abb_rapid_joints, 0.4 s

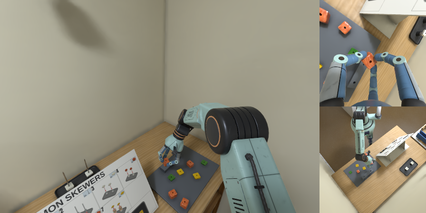R joints 5 42 79 29 65 -59, 573 54 147, -7 44 -90, 79 58 22, 26, tips 0 -25 146, 11 7 142, -20 15 146. Torso joints 317. Base. Camera 58 191 738, 86 -19 -47, -21 -98 0
MoveAbsJ [5.5,41.7,78.6,28.8,65.4,-58.9], vmax, fine, tool0;
g_MoveTo 26.0;
Set_thumb [0.0,-24.8,145.9];
Set_index [11.4,6.7,142.3];
Set_middle [-20.3,14.6,145.8];
Set_torso [317.1];
Set_base [0.0,0.0,0.0];

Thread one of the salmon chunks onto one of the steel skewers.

MoveAbsJ [-1.3,43.7,66.4,27.7,65.5,-38.8], vmax, fine, tool0;
g_MoveTo 11.5;
Set_thumb [0.0,-16.6,143.0];
Set_index [10.7,6.3,142.0];
Set_middle [-14.3,2.6,141.8];
